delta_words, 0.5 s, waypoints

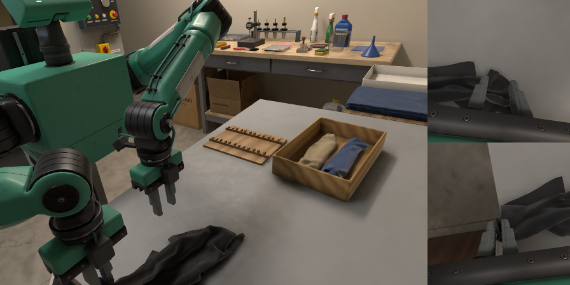R -214 416 298, -1 100 0, 57 0 82, 10. L -138 418 489, 0 100 -1, 57 1 82, 33. Base. Camera 514, -3 48 88, 100 6 0

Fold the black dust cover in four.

R right 1 near 3 tipaway 0 close 4 L left 17 down 7 near 27 tipnear 1 B500499500
